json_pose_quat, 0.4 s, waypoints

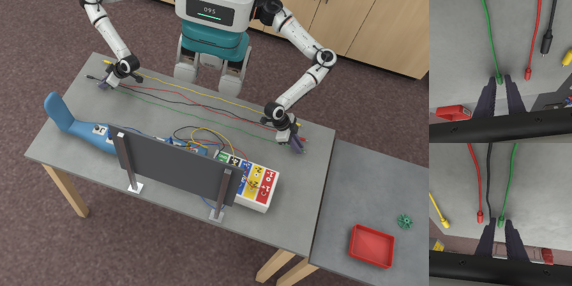R 424 -403 19, -3 -61 -79, 100 -6 0, 20. L 478 518 18, 4 62 -79, -100 6 0, 19. Base. Camera 1360 262 1449, -48 -6 -87, -26 96 8
{"right": {"position": [0.424, -0.403, 0.019], "rotation": [0.223, 0.688, 0.649, -0.236], "gripper": 0.020}, "left": {"position": [0.478, 0.518, 0.018], "rotation": [0.237, -0.648, 0.688, 0.224], "gripper": 0.019}, "base": [0.000, 0.000, 0.000]}

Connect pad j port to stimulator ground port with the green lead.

{"right": {"position": [0.424, -0.403, 0.016], "rotation": [0.223, 0.688, 0.650, -0.235], "gripper": 0.000}, "left": {"position": [0.478, 0.518, 0.016], "rotation": [0.237, -0.648, 0.688, 0.223], "gripper": 0.000}}
